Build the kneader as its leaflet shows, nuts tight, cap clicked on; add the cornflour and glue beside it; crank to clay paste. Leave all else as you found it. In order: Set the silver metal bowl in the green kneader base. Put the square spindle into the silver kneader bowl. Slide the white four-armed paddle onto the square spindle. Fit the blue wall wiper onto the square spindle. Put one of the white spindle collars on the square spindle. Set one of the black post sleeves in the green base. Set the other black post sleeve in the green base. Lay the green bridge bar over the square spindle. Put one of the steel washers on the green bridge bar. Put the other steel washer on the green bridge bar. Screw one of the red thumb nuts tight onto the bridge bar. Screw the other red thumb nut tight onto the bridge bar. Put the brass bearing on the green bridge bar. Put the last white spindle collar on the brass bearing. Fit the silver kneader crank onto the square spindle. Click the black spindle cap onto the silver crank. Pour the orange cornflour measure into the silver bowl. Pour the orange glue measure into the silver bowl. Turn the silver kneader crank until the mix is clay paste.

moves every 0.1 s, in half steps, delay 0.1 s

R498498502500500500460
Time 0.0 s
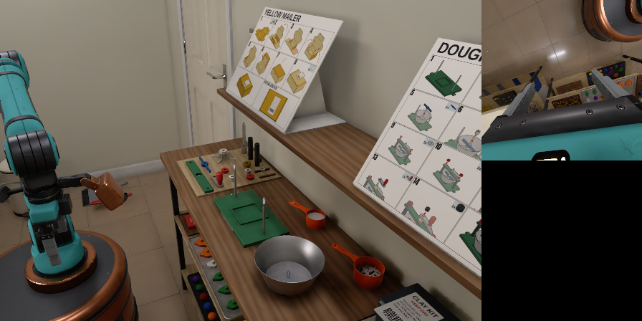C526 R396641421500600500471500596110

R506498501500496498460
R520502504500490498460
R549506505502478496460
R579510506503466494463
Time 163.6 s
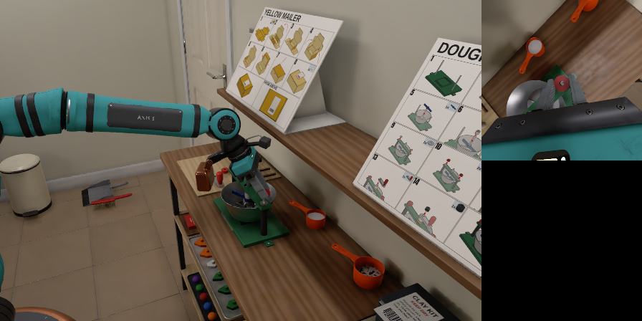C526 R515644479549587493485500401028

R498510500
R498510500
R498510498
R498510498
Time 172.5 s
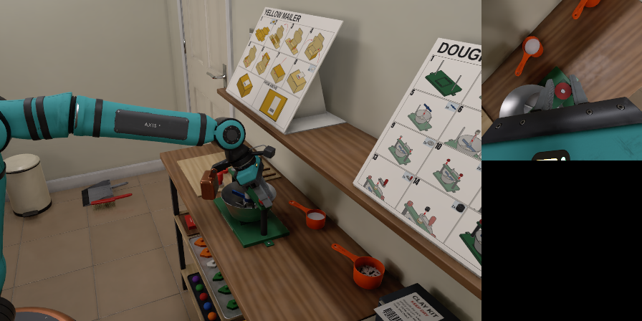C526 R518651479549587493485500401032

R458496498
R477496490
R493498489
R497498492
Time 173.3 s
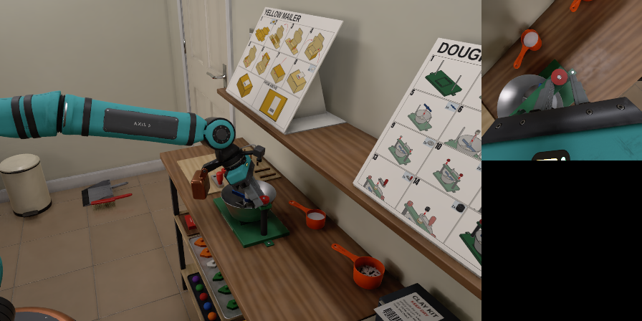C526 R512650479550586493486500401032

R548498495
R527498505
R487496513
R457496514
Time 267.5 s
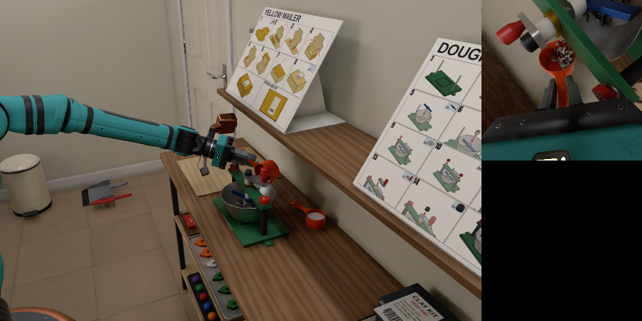C526 R509642525596528494477589540020

R497498492515502490500
R497498492515502490500
R495498492515502488500
R495498492513500489500
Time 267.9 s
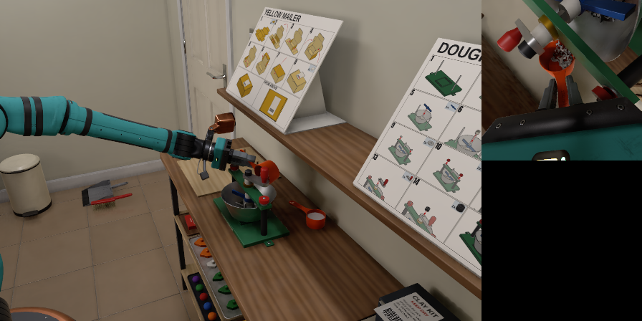C526 R508642524597524495482586548020

R495498492513500489500
R497498492513500491500
R497498492515502490500
R495498492513502489500
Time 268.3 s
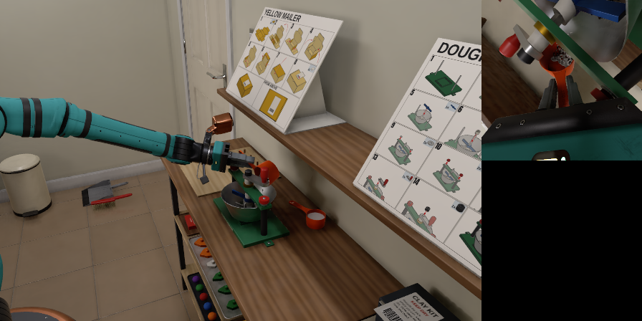C526 R508642523598518496487583554020

R495498492513502489500
R493498493513500489500
R495498492513500489500
R493500493511500487500
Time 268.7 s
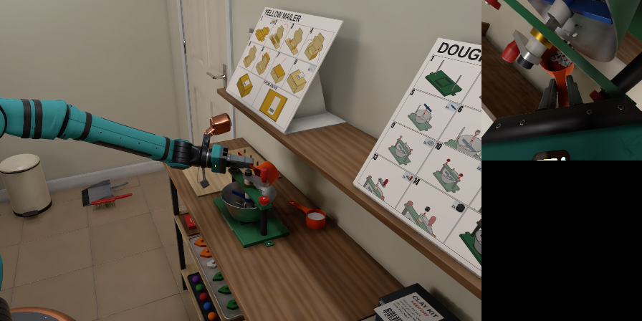C526 R507642522599513497492579561020

R493500493511502487500
R493498495511502485500
R493496493511502485500
R493496493509502485500
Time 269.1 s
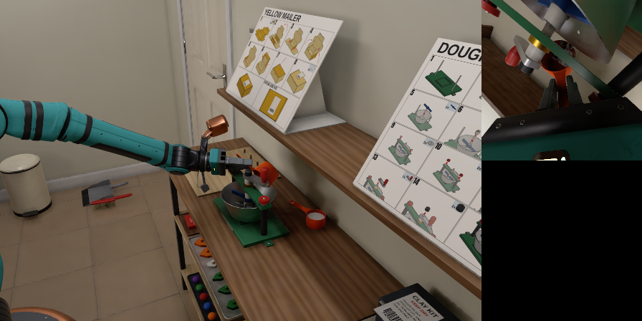C526 R506643521600506497498575566020

R493496493509502487500
R493492493509502487500
R493490493509502487500
R493488493509502487500
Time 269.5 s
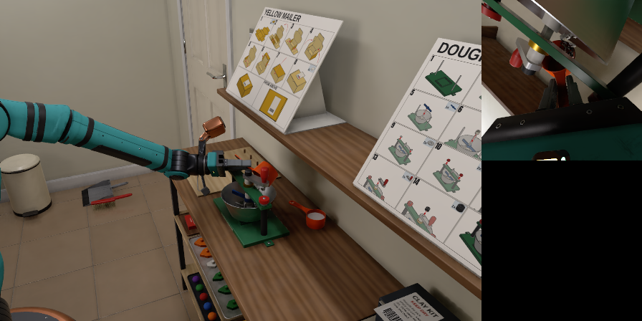C526 R506642520600498496504572570020

R493488493509502487500
hold
hold
hold
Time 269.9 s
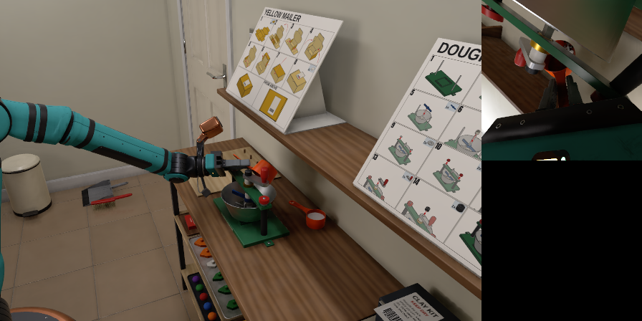C526 R505641519600492495509568573020

hold
hold
hold
hold
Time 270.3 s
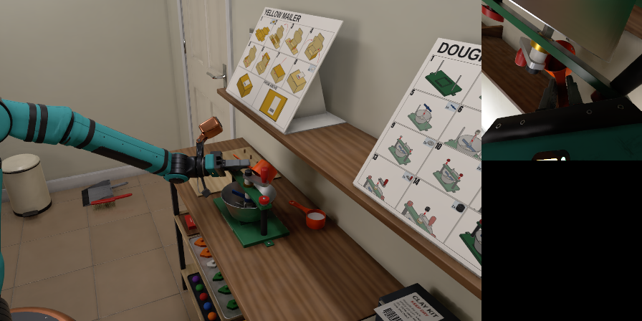C526 R505641519600492495509568573020

hold
hold
hold
hold
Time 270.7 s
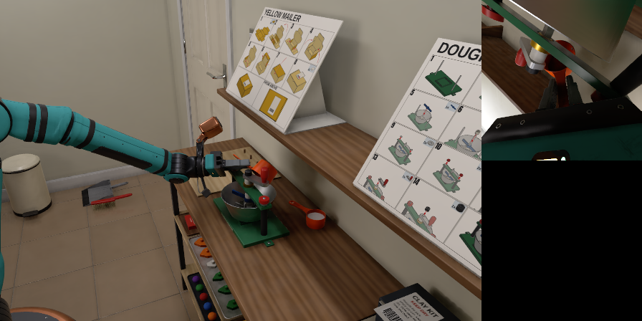C526 R505641519600492495509568573020

hold
hold
R498492498506498495500
R498488496509498489500
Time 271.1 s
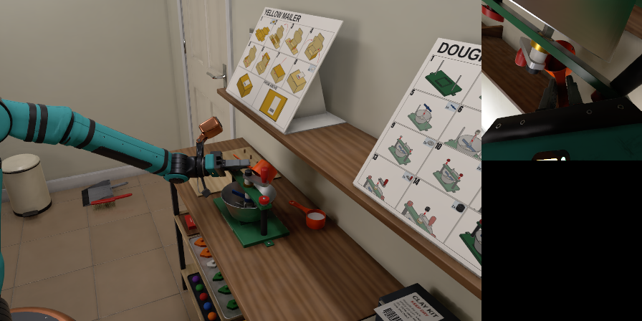C526 R505641519600492495509568573020

R495484494511500485500
R495482492510502483500
R493480493511502485500
R493482493509502485500
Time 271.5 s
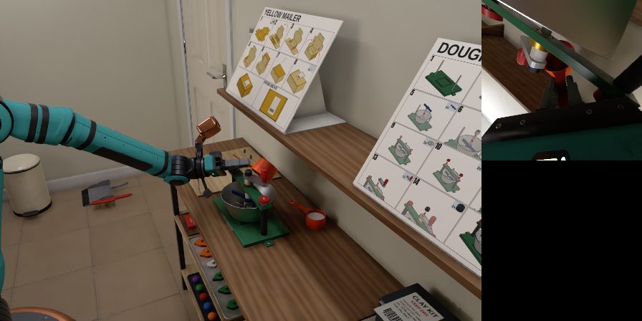C526 R504639519599485494514563577020

R495486494
R498492496503500494500
hold
R500498498500500500500
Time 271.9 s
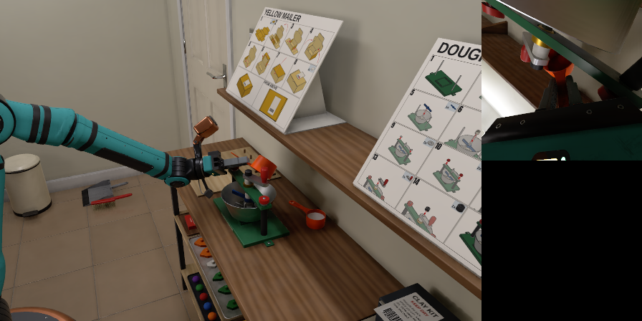C526 R504637518598480493518559579020

R502506502495500509500
R505516506488498519500
R509524507481496528500
R511526509477496534500
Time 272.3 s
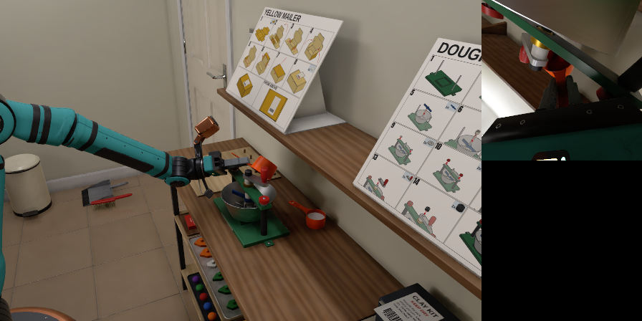C526 R504639519599485494514563576020

R513520511472496541500
R514510515466496546500
R512500519458496546500
R510494521450494547500
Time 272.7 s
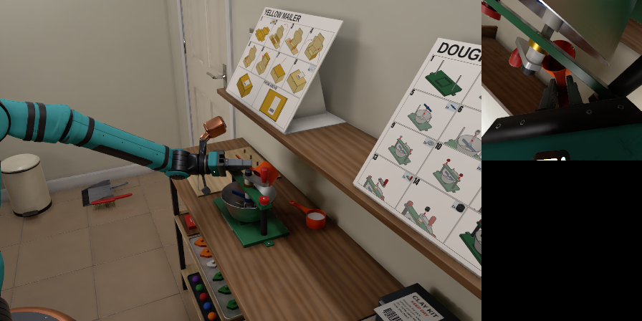C526 R507642521600507496497577564020

R510492523446494545500
R510492523442492544500
R510494523440490544500
R508494521440490542500
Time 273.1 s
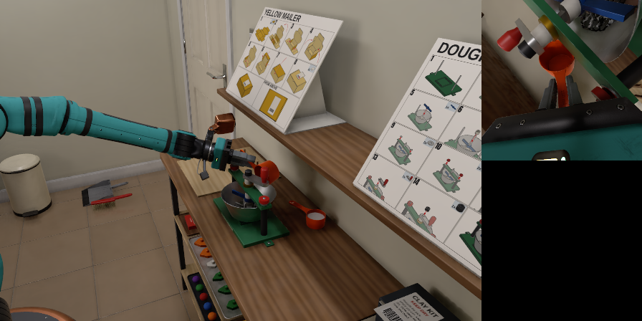C526 R509642525595530493474589537019

R504494520438490542500
R498492518435490538500
R489492515431488537500
R483490514429484535500
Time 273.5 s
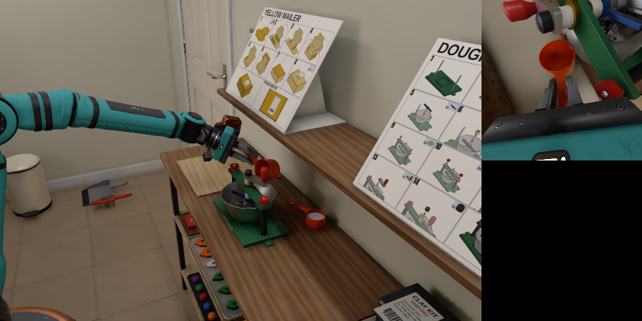C526 R510641529587547484453588502019

R475486509429482535500
R470484505429478535500
R466484503431476535500
R466484501435474536500
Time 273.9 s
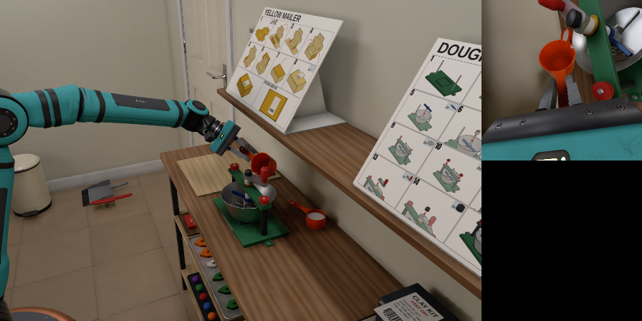C526 R506640530580554472440570462019

R466484499438474540500
R464482500442474544500
R464478502446476547500
R464478502453478549500
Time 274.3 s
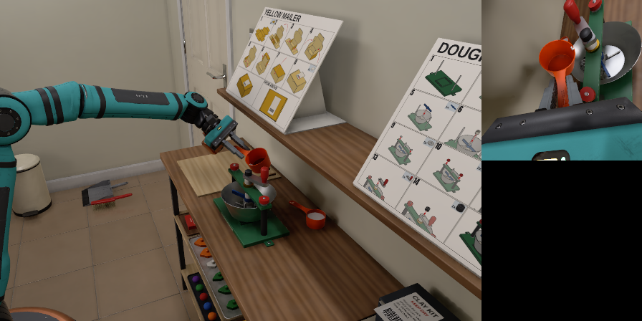C526 R500638531572559464436537433019

R468478501462482544500
R472480501471486537500
R482486500482492524500
hold
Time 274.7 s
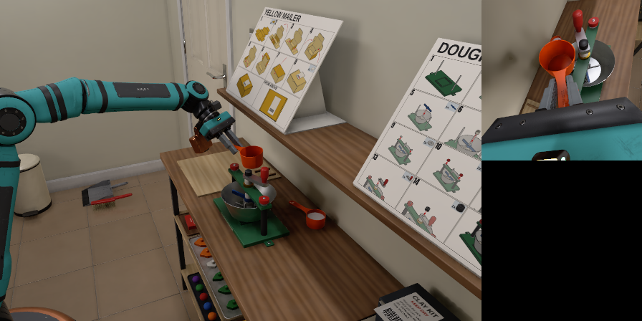C526 R495634531561566457439505421019

hold
hold
hold
hold
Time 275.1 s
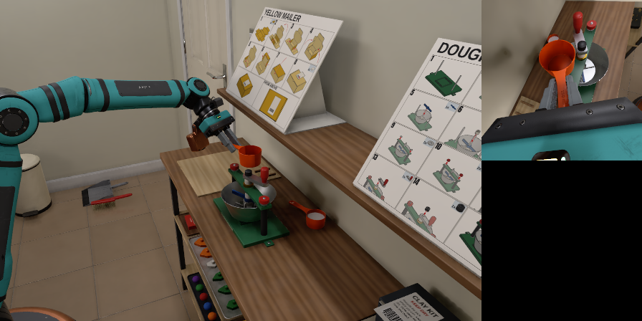C526 R494634531559567456439501420019

R498496496
R490494497
R475492494
R451490491500502500500
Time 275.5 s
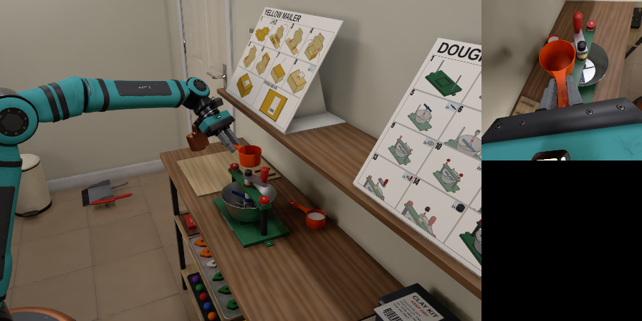C526 R494634531559567456439501420019

R424488481
R406488461500504502500
R399490434500504502500
R416498404500506502500
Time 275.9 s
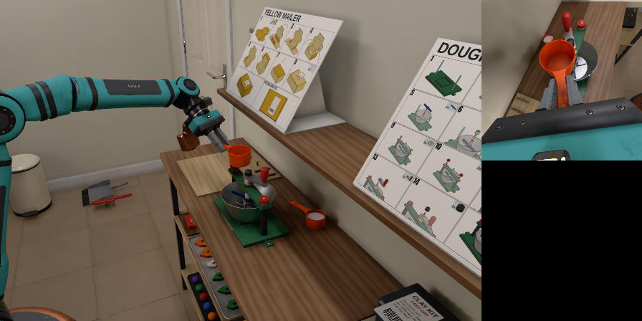C526 R482632528559567455439501421019

R442506381500506500500
R471514366500506500500
R492518358500506500500
R508522359
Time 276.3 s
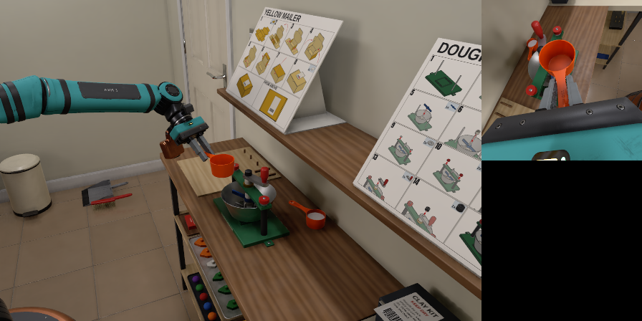C526 R473634509558567453436501423019

R520522359500504502500
R533524364500504500500
R545526369500504500500
R558528376
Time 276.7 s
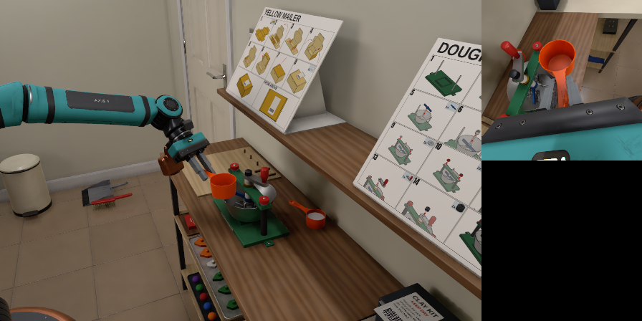C526 R477638486556568452435501424019

R571530383
R582532390
R590532395
R595532398
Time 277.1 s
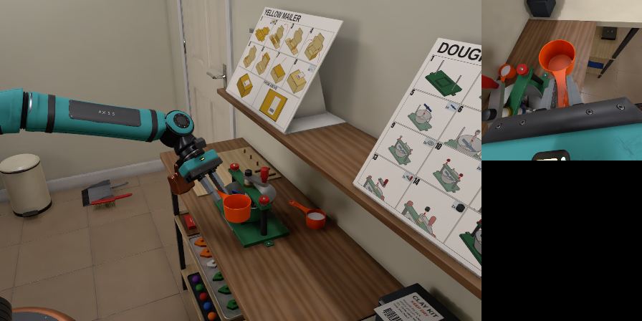C526 R490644467556568452434501425019

R597532400
R599532402
R599532402
R599532402
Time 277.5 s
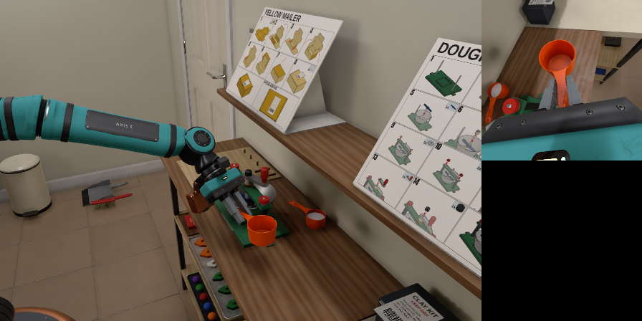C526 R506649451556568452434501425019

R597532402500498498500
R599532404
R601532408500498500500
R607534421500500502500
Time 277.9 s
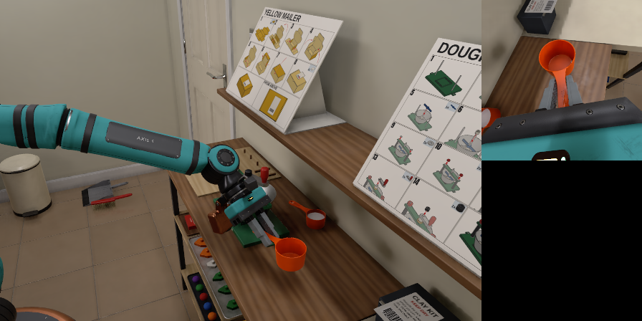C526 R522655435556568452434501424019

R613536443502504502500
R614534473502506502500
R611532505504508504500
R604528532505510506500
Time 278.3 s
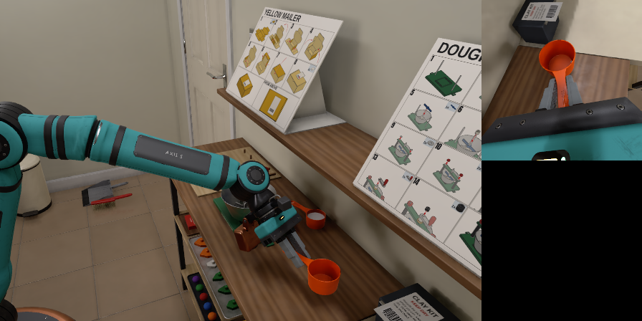C526 R541662426554569452433501426019

R597526551505512506500
R592526559505512506500
R584524560507512505500
R574520555507510507500
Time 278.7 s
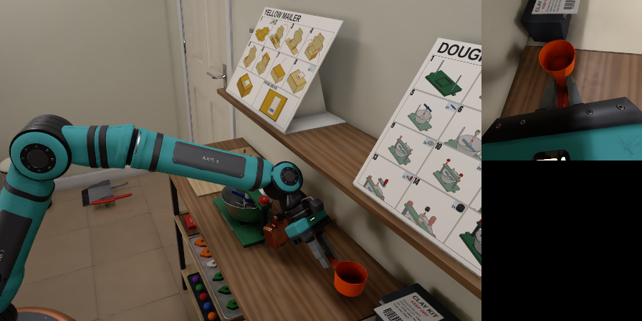C526 R557666434547573451428500431019

R561516548509508507500
R546514538509504507500
R529516525509502507500
R515516515509502507500
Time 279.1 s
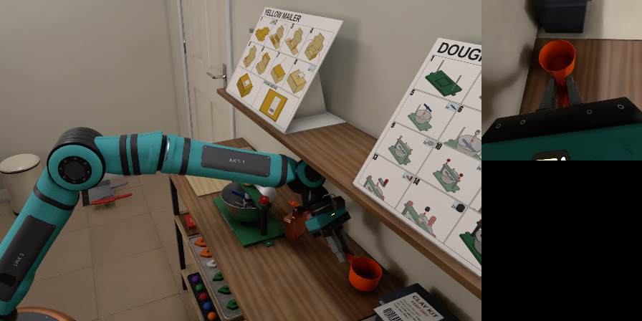C526 R567670442542577452425500434019

R505516506507502505500
R502514502504500504500
hold
hold
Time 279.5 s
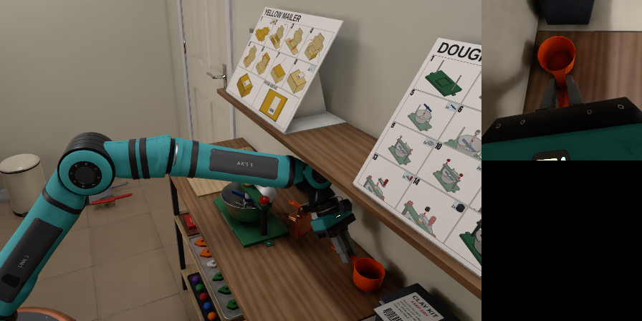C526 R569673443539580455424500435019

R498498500502500500500
hold
hold
hold
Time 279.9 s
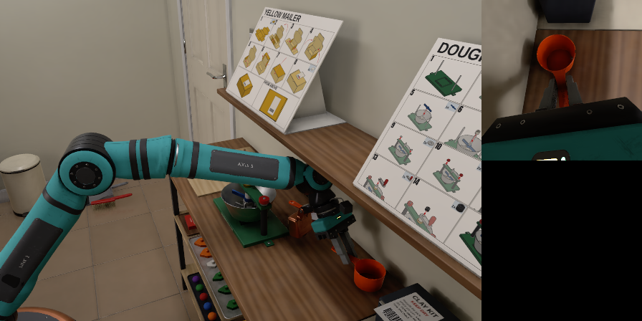C526 R569673443539581455425500434019

hold
hold
R496496502
R496496504
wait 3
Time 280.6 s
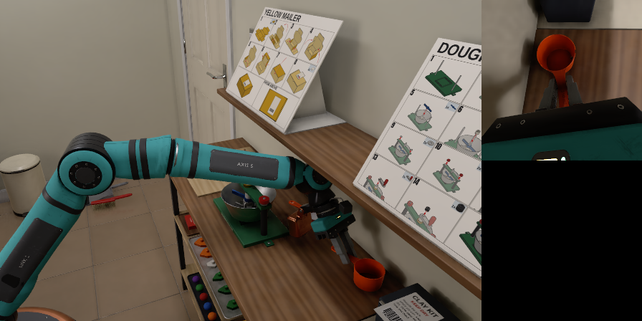C526 R569673444539581456425500434019

R498498500500500500523
hold
hold
R498496500
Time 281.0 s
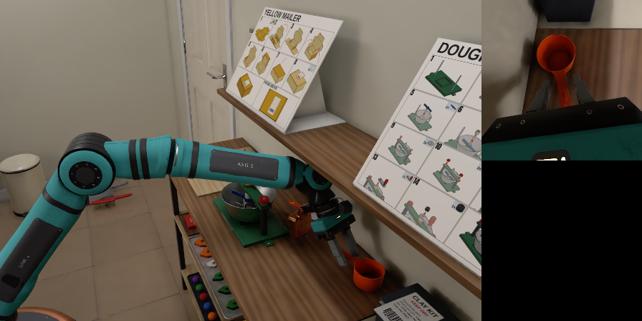C526 R569673444539581456425500434042

hold
hold
R500482500493498495500
R498470498489496491500
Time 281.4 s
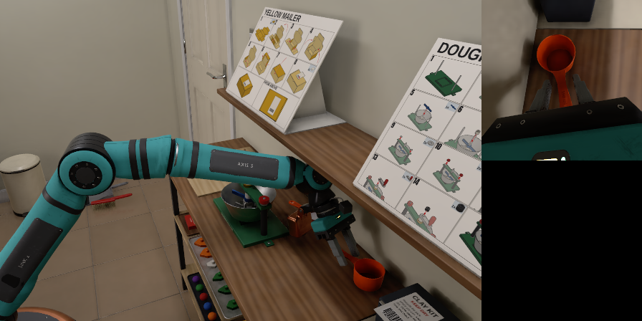C526 R569673443539580455425500434042

R492458497488500485500
R483458492494506478500
R466462485505520469500
R448464479514534462500
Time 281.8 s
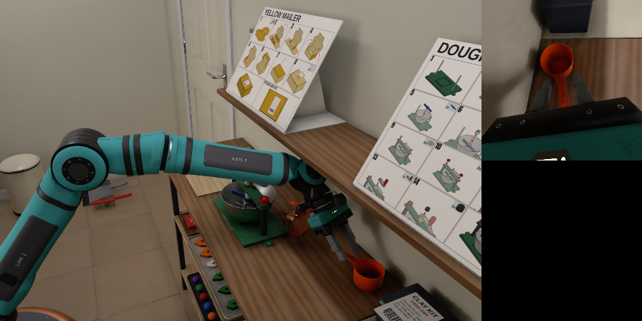C526 R567667442546574451423506436042

R429466473526546453500
R419464470531554447500
R413464468537556442500
R409464471539556442500
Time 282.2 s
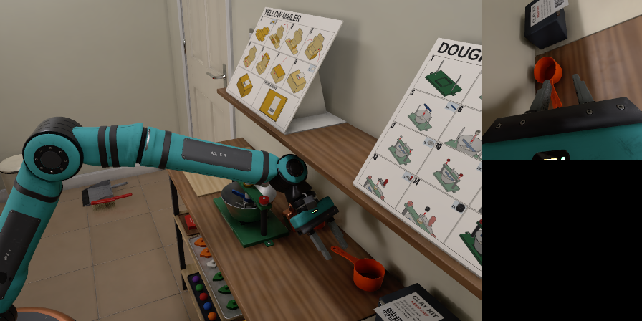C526 R555662437552568448415538463042

R404464481543556444500
R399464494547556447500
R393466513552556453500
R387468531554556459500
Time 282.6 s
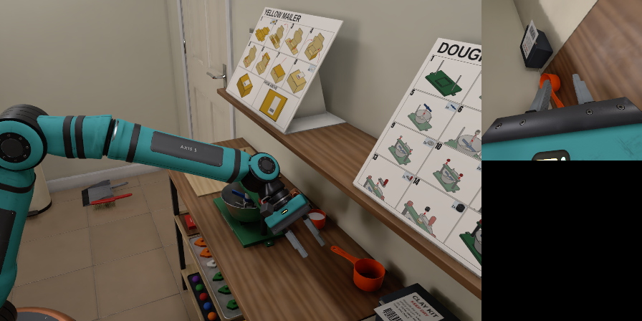C526 R539656435556565448426567504042

R380470552557558466500
R376470566560558472500
R373472577560560478500
R376474585560560480500
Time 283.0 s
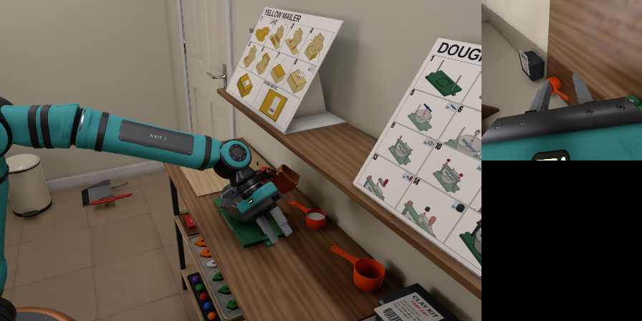C526 R519652444552572453447570549042

R383476594557560482500
R392482603552558481500
R405486614546554479500
R416490623542550478500
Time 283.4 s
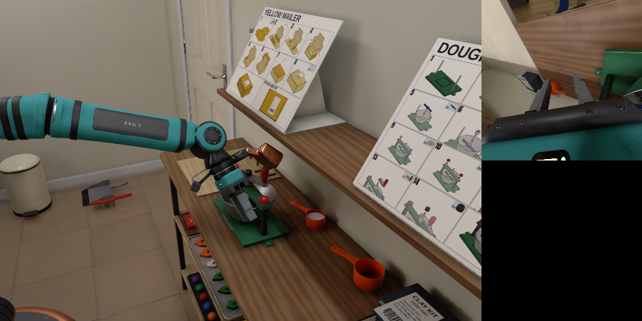C526 R500648460546580461477553581042

R428494632536546478500
R439498637532542477500
R445500640530540477500
R450502642530538475500
